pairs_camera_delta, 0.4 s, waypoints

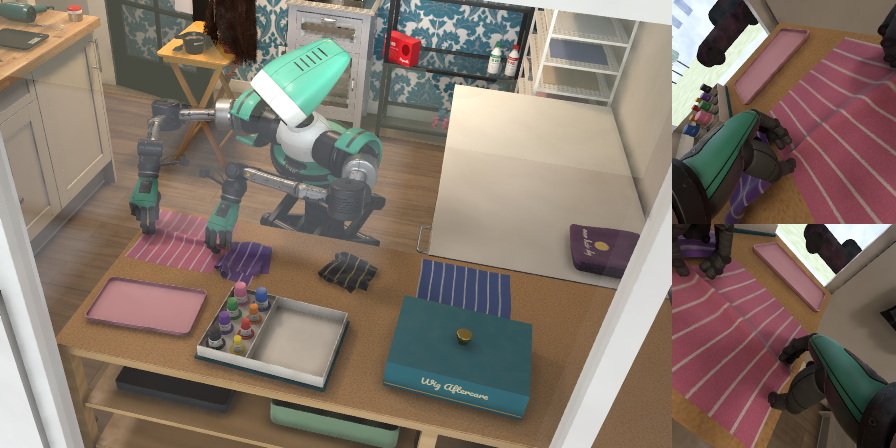R -543 -3 1938, -6 79 61, -4 61 -79, 53, tips 15 14 124, 24 80 125, 6 84 125, -10 40 66, -21 39 59. L -338 58 1877, -6 77 63, 38 -57 73, 21, tips 15 -29 125, 24 -64 125, 6 -64 126, -10 -40 66, -21 -39 60. Base. Camera 1993, 7 -80 -59

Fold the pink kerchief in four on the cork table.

R: position x=-1 y=+1 z=-5 rotation rx=-1.4 ry=-0.3 rz=+0.2 grip=+1 thumb thumb_x=+0 thumb_y=-2 thumb_z=+0 index index_x=+0 index_y=+2 index_z=+0 middle middle_x=+1 middle_y=-5 middle_z=+0 ring ring_x=+0 ring_y=+0 ring_z=+0 little little_x=+0 little_y=+0 little_z=+1 | L: position x=+0 y=+1 z=+1 rotation rx=+0.1 ry=+0.0 rz=+0.0 grip=+1 thumb thumb_x=+0 thumb_y=+0 thumb_z=-1 index index_x=+0 index_y=+0 index_z=+0 middle middle_x=+0 middle_y=+0 middle_z=-1 ring ring_x=+0 ring_y=+0 ring_z=+0 little little_x=+0 little_y=+0 little_z=-1 | base forward=+0 left=+0 turn_left=+0.0
